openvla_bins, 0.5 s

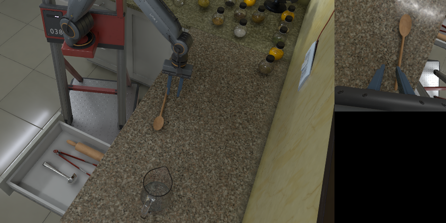R 30 -90 1363, -11 68 73, -98 -22 5, 36. Camera 1956, 8 -57 -82

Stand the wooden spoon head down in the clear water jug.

123 118 137 128 128 128 72
